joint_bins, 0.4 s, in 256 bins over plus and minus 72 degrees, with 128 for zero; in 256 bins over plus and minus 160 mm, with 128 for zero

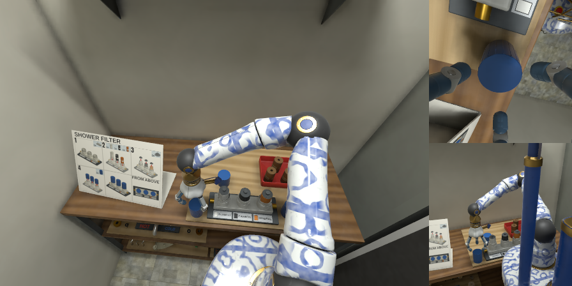R joints 13 61 73 120 -70 62 -68, 354 261 122, -1 0 -100, -97 25 1, 69, tips 0 -43 146, 37 21 146, -37 21 147. Torso joints 556. Base. Head 5 47. Camera 19 157 820, 68 5 -73, 8 -100 0

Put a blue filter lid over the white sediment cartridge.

125 131 123 128 124 125 130 124 128 128 128 128 128 128 128 128 128 128 128 128 128 128 128
